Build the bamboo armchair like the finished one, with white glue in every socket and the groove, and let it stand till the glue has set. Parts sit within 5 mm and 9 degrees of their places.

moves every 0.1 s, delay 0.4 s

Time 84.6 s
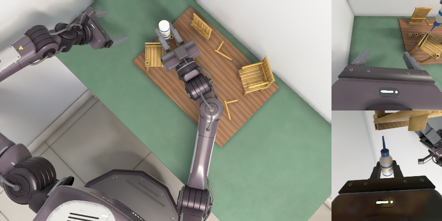C579 R498789373450489586414500449031e522810239 L461811382562564545559499420098e361751303

R500505498
hold
R498499498
R493498498
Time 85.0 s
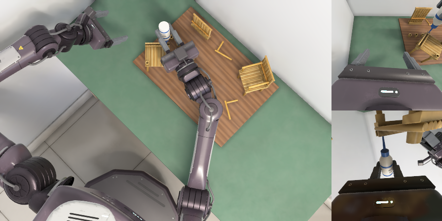C579 R498793373450489586414500449031e522810239 L461811382562564545559499420098e361751303

R489499499e499499501
R488499499e501499501
R489498498e501499500
R488498498
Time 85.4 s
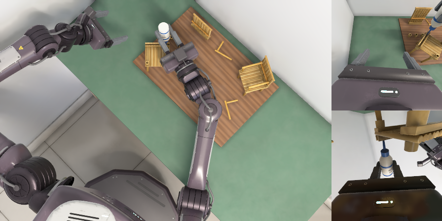C579 R497793372450489586414500449031e521811238 L461811382562564545559499420098e361751303

R488499498e500500501
R488499498e501500501
R489499498e501499501
R488498498e500498502
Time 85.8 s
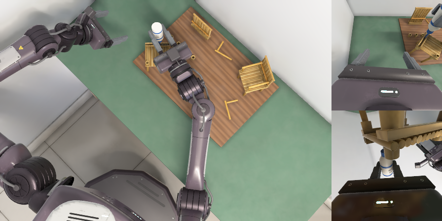C579 R491793373450489586414500449031e521811238 L461811382562564545559499420098e361751303

R489499498e500498502
R489499498e500498502
R492495498e501498503
R496487498
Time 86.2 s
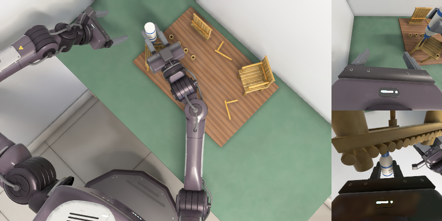C579 R486793372450489586414500449031e521811237 L461811382562564545559499420098e361751303

R500486493
R500491485
R500497475
R499499467
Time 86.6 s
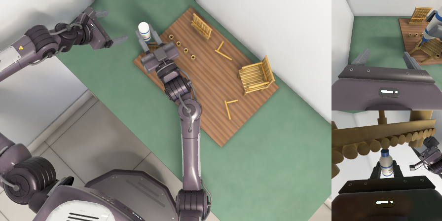C579 R482791372450489586414500449031e521811238 L461811382562564545559499420098e361751303

R499499468
R499500478
R499501489
hold
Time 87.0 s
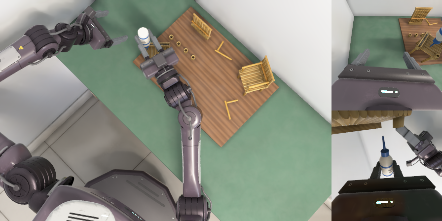C579 R482789361450489586414500450031e522816230 L461811382562564545559499420098e361751303

hold
hold
hold
R501500498
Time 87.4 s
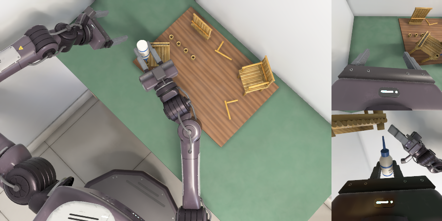C579 R482790357450489586414500449031e521819225 L461811382562564545559499420098e361751303

R502502499
R502504499
R501505499
R500506498
R500505498
hold
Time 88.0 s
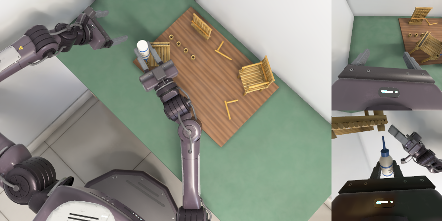C579 R482791357450489586414500449031e522819224 L461811382562564545559499420098e361751303

hold
hold
R500491499
R501484498500500499500 L502498498
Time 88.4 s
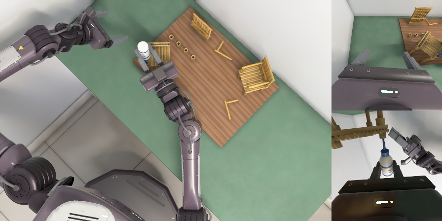C579 R482793357450489586414500449031e522819224 L461811382562564545559499420098e361751303

R505484495502501495500 L512494495501498500500
R512490492504501490500 L524489493501497501500
R522496487508502482500 L539486491500497501500
R532500482512503474500 L551485491500495500500
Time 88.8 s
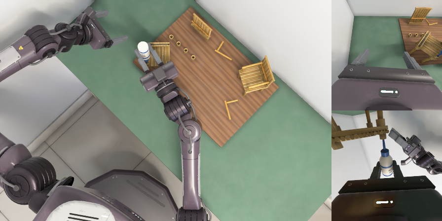C579 R482791357450489586414500449031e522819225 L461811382562564545559499420098e361751303

R537503479514503468500 L555490494500494500500e544480532
R539502477515502465500 L556495499500494500500e551480531
R540502476515501464500 L556499501500495500500
R540503476515501464500 L557503499500496500500
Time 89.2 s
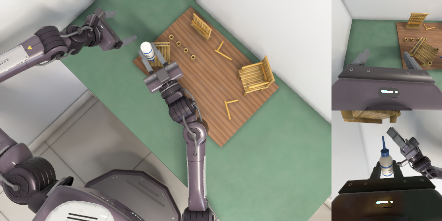C579 R491788352450493587416529454031e532819220 L477806379559564549564500423098e370746312

R539503477515500464500 L558505498501497500500
R539503476515500463500 L557508498
R540502476515499463500 L550510499e553503508
R540502477515498464500 L540510501e545505504
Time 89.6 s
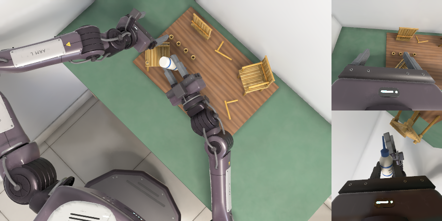C579 R507789343451500587440573466031e551814210 L499805380555565553569500428098e393739324

R539503477515497464500 L526512506e533508502
R539503477515497464500 L515512509
R539502477514496464500 L506507506
R539503477514495464500
